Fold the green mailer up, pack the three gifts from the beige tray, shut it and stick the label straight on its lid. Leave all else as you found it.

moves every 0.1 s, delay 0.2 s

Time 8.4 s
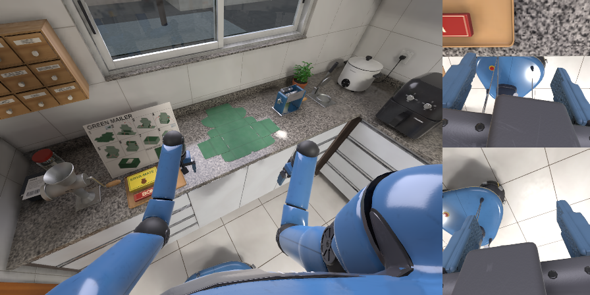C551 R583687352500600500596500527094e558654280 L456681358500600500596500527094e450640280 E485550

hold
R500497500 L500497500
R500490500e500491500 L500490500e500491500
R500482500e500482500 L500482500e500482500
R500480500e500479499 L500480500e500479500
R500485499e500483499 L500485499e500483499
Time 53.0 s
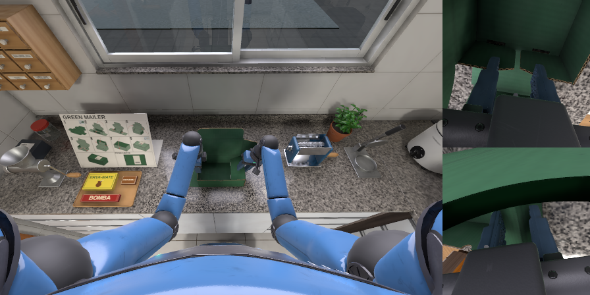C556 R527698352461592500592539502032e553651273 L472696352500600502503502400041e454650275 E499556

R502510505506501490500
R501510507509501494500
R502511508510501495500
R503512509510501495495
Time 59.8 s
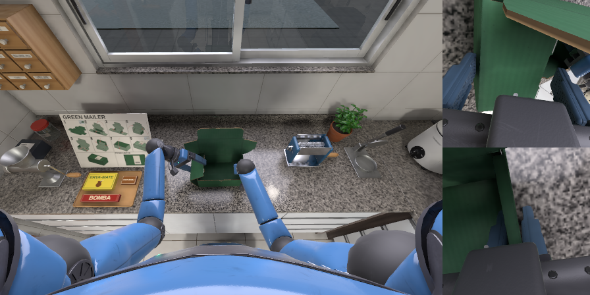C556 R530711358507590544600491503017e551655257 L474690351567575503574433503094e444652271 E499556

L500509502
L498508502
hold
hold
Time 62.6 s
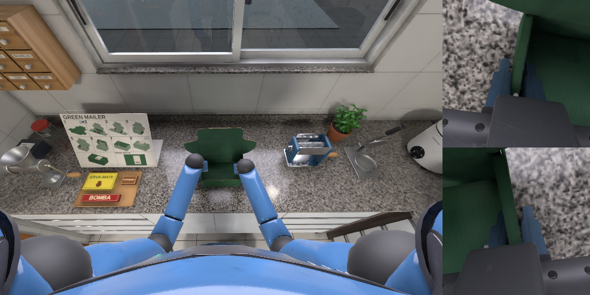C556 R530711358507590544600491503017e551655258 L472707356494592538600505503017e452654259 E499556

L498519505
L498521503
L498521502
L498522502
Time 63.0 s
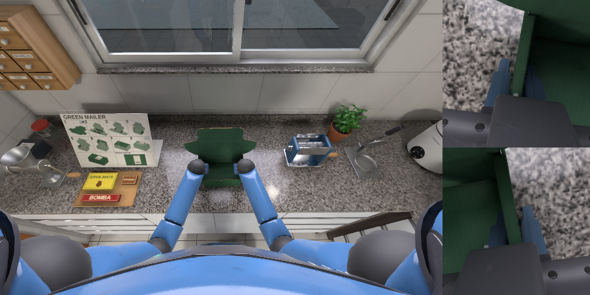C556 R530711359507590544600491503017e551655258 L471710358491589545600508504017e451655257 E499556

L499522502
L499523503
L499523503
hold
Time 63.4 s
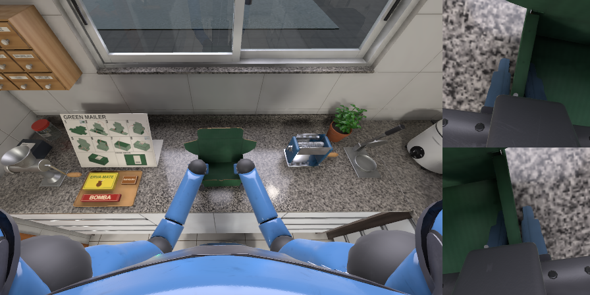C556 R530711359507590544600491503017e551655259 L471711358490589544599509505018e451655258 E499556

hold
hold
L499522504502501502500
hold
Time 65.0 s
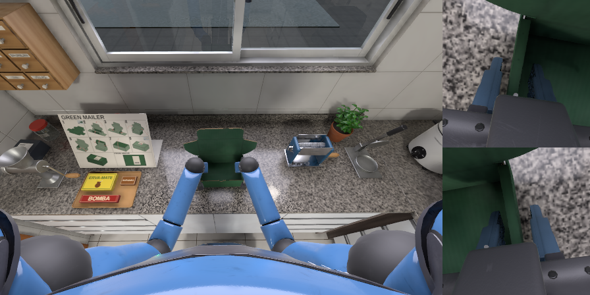C556 R530704355501590543600497504034e552655253 L472704353496591542600503504034e451655253 E499556

R505470492501500502500 L473473487495488496540
R508484503507500501500 L450491495494478495540
R509490509509500501500 L439498498494473494540
R509491509510499501500 L437498498494472495540
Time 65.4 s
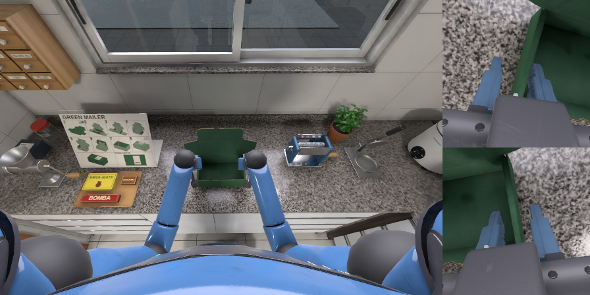C556 R531688351498591542600500504034e553655253 L464689348497594535599497516034e450655253 E499555

R510490508511499501500 L438497496494473495540
R510489507511500501500 L439497495495474495528
R510489506510500501500 L439498495495475496500
R510489507510500500500 L438499495495476496500
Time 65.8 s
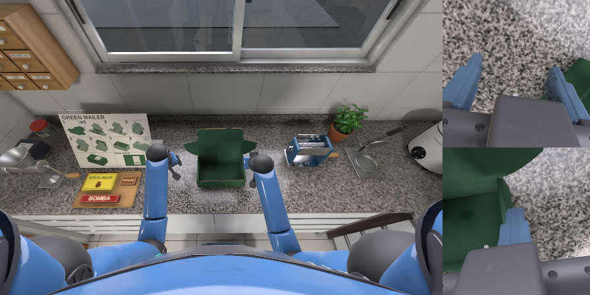C556 R536683354496583556600501505000e555655246 L437688346493597525583492555087e447655254 E499556

R510490508511500500500 L438500496496478497500
R510490508511499501500 L438500496496480497500
R510490507510499501500 L439501495496482497500
R510489507510500501500 L439501494496483497500
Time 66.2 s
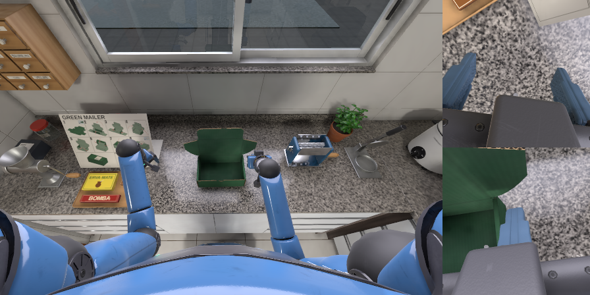C556 R540678358495573568600501506000e556655242 L410687344492598516559492580094e441653262 E499556

R510489507511500501500 L439501494496483497500
R510489507511500501500 L439501495497483497500
R509489507510500500500 L440501495497483497500
R509489507510499500500 L440501495496483498500
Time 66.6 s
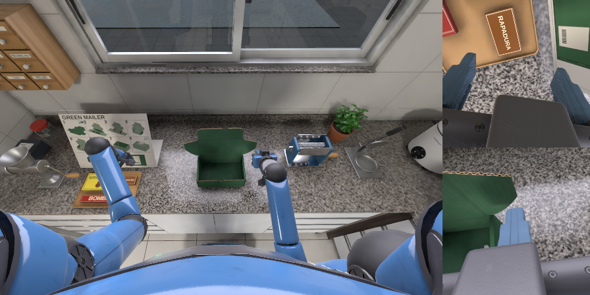C556 R545673361493561579600502507000e556655237 L383688342495600508536494593094e430649271 E499556

R510489507511499501500 L439501495496483498500
R511488506511500501500 L442504495497483497500
R510488506510500501500 L454519495498487498500
R509489506509500501500 L469532496499491499500
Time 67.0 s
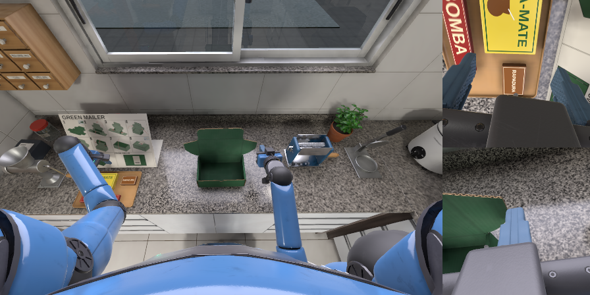C556 R549668364492547588600502508000e556655234 L357689339499600502510498599094e414641279 E499556

R506494503506500500500 L484524498499495500500
hold
R501500500
hold
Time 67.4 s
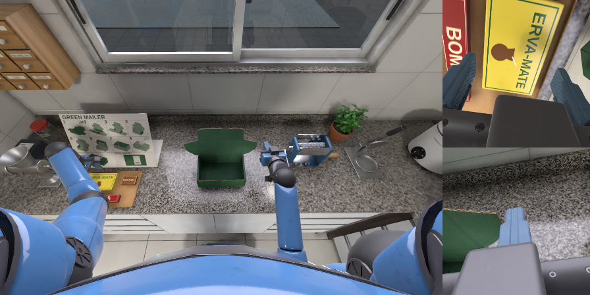C556 R552664366491538592600502509000e555655233 L346698338501600500498500600094e404632284 E499556

hold
hold
L499501499
R499500500 L499500498
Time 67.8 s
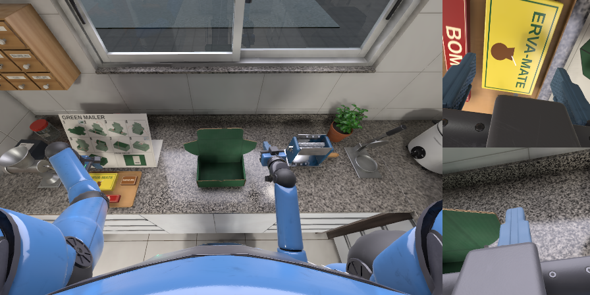C556 R552665366491537592600502509000e555655233 L345698338500600500498500600094e403633284 E499556

R499500500
L500499499
hold
hold
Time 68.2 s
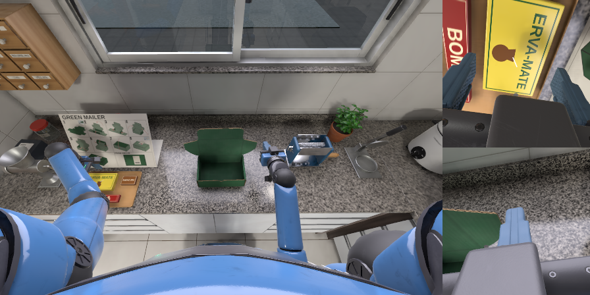C556 R552665366491537592600502509000e555655233 L345698338500600500498500600094e403633284 E499556

L499512499505500500500
L499523498509500500500
L500522497506500500500
L500516499503500500500
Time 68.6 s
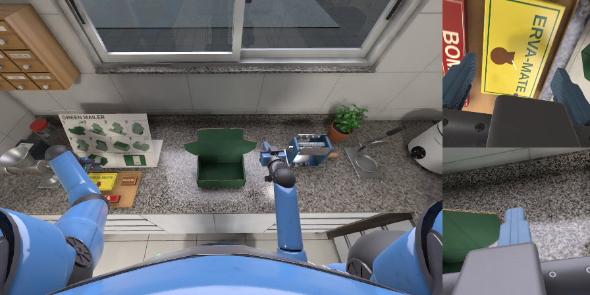C556 R552665366491537592600502509000e555655233 L345700338500600503499497600094e404634282 E499556

L500509502
L500502504
L500500503
L500501501499500500500
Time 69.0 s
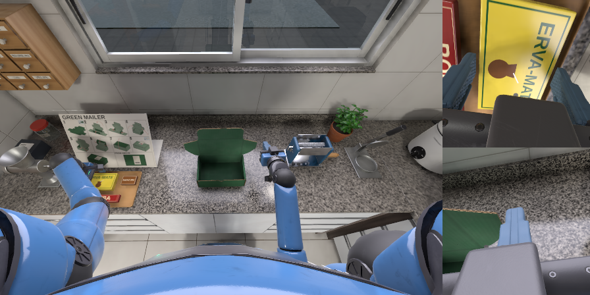C556 R552664366491537592600501509000e555655233 L345708338500600509498491600094e404635281 E499556

L500506499495500500500
L500510499492500500500
L501507500494500500500
L500502500
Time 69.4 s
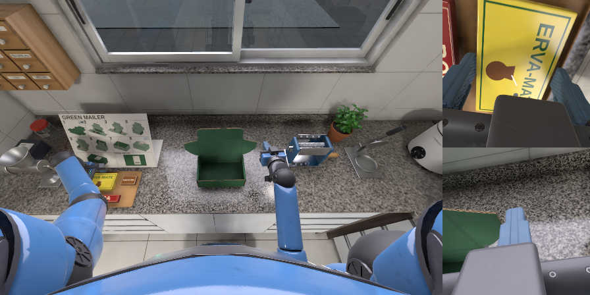C556 R552664366491537592600502509000e555655233 L345710338500600504498496600094e403633283 E499556

hold
L500499499500500500494
hold
hold
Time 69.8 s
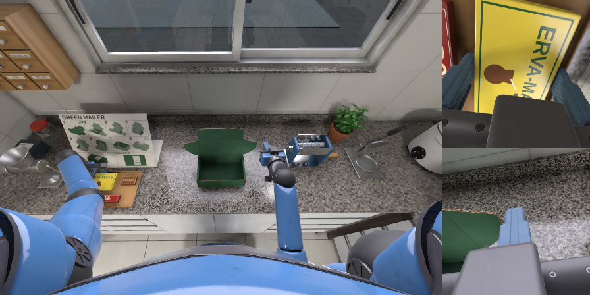C556 R552665366491538592600501509000e555655233 L345711338500600500498500600094e401630285 E499556

L500500500500500500494
hold
hold
hold
hold
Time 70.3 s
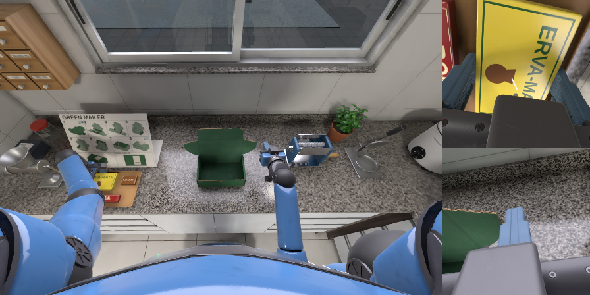C556 R552665366491537592600502509000e555655233 L345711338500600500498500600090e401630285 E499556

hold
hold
L501500500
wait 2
L501484500
L501466500
L505451500
L514447499
L534461502501500500500
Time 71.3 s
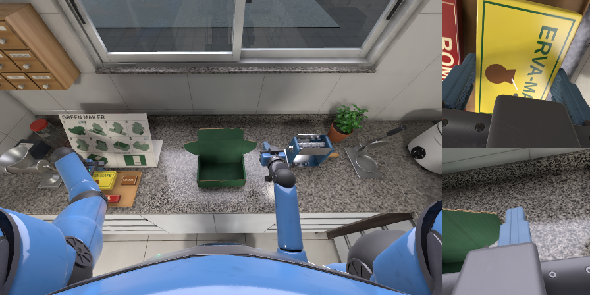C556 R552665366491538592600501509000e555655233 L345706338500600500498500600090e403632284 E499556

L553480504
L561492505501500500500
L563496506
L563498506502499499500
